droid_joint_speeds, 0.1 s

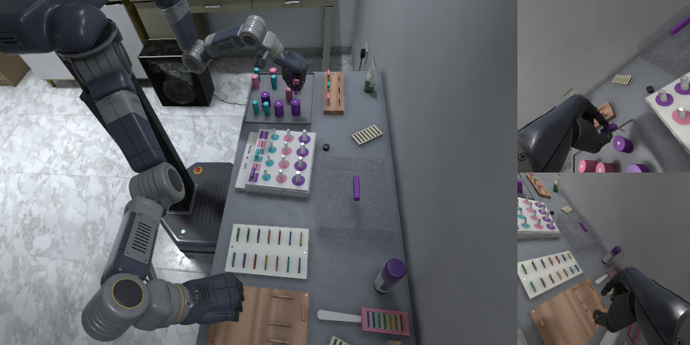R joints 61 60 15 53 26 -112 -83, 371 -632 246, 0 0 -100, 92 40 0, 17, tips 15 24 124, 15 69 126, 6 44 74, -10 40 66, -21 39 60. L joints -7 12 -15 105 -11 -79 20, 487 85 146, 5 0 -100, -100 3 -5, 0, tips 15 -36 124, 17 -55 126, 7 -45 63, -10 -42 56, -22 -42 51. Torso joints 635. Base. Camera 529 -756 881, -15 55 -82, 99 9 -12

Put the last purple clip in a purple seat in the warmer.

[0.00, 0.00, 0.00, 0.00, 0.00, 0.00, 0.00, 0.82, 0.000, 0.000, 0.000, 0.000, 0.000, 0.000, 0.000, 0.000, 0.000, 0.000, 0.000, 0.000, 0.000, 0.000, 0.000, -0.46, -0.18, -0.33, 0.18, -0.47, -0.19, 0.65, 1.00, 0.000, 0.000, 0.000, 0.000, 0.000, 0.000, 0.000, 0.000, 0.000, 0.000, 0.000, 0.000, 0.000, 0.000, 0.000, 0.000, 0.000, 0.000, 0.00]
